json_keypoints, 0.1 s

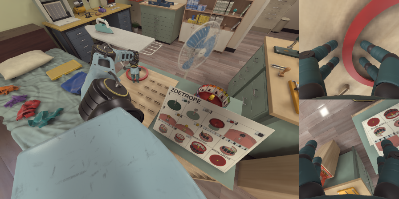R 418 -215 355, 0 0 -100, 0 100 0, 112, tips 19 -66 131, 19 66 131, -19 66 131, -19 -66 131. L 331 682 24, 0 0 -100, 53 85 0, 40, tips 18 28 131, 19 -28 131, -19 -28 131, -19 28 131. Base. Head 59 54. Camera 91 64 624, 30 50 -81, 85 -52 0
{"right": {"points": [418.3, -214.4, 475.3, 418.0, -280.5, 355.4, 418.0, -148.8, 355.1], "thumb": [18.6, -65.9, 131.2], "index": [18.6, 65.7, 131.2], "middle": [-18.6, 65.7, 131.2], "ring": [-18.6, -65.7, 131.2]}, "left": {"points": [330.8, 683.0, 143.7, 346.6, 707.7, 23.5, 314.8, 657.1, 23.8], "thumb": [18.4, 27.8, 130.8], "index": [18.6, -28.2, 131.2], "middle": [-18.6, -27.7, 131.1], "ring": [-18.6, 28.3, 130.7]}, "base": [0.0, 0.0, 0.000], "head": [1.023, 0.942]}

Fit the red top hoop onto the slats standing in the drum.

{"right": {"points": [418.2, -214.3, 475.4, 418.1, -280.5, 355.6, 418.0, -148.8, 355.2]}, "left": {"points": [330.8, 682.6, 144.6, 346.2, 706.4, 24.5, 315.6, 657.8, 24.7], "thumb": [18.4, 25.4, 130.9], "index": [18.6, -25.6, 131.3], "middle": [-18.6, -25.4, 131.2], "ring": [-18.6, 26.3, 130.6]}, "base": [0.0, 0.1, 0.000], "head": [1.021, 0.941]}
